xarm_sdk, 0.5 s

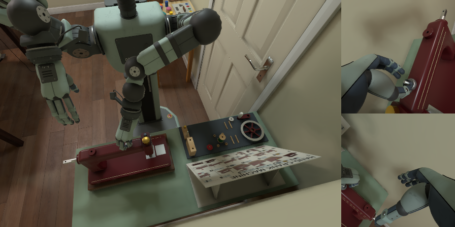R 437 -186 478, 0 0 -100, 100 0 0, 81, tips 13 -10 103, 18 89 104, 3 90 105, -11 90 102. L 463 -104 254, 1 -5 -100, -86 50 -3, 26, tips 13 -20 104, 20 -58 105, 6 -59 106, -8 -34 55. Base. Camera 750 -7 849, -52 13 -85, 24 97 0
right.set_servo_cartesian([437.5, -186.3, 478.1, -179.9, -0.1, 90.0])
right.set_gripper_position(850)
right.move_thumb(12.5, -10.3, 103.3)
right.move_index(17.8, 89.0, 104.3)
right.move_middle(3.3, 89.6, 105.3)
right.move_ring(-10.5, 89.9, 102.2)
left.set_servo_cartesian([463.0, -104.0, 254.1, -178.2, -2.1, -120.3])
left.set_gripper_position(270)
left.move_thumb(12.7, -20.2, 104.4)
left.move_index(20.3, -58.0, 105.2)
left.move_middle(5.6, -58.6, 105.5)
left.move_ring(-8.2, -33.9, 54.9)
base.move(0.0, 0.0, 0.0)

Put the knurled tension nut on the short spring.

right.set_servo_cartesian([437.5, -186.3, 478.1, -179.9, 0.0, 90.0])
left.set_servo_cartesian([464.2, -102.7, 262.3, -178.2, -2.1, -120.3])
left.set_gripper_position(266)
left.move_thumb(12.9, -20.5, 104.4)
left.move_index(20.3, -57.7, 105.2)
left.move_middle(5.6, -58.7, 105.5)
left.move_ring(-8.2, -34.4, 54.2)
base.move(0.0, 0.2, 0.0)
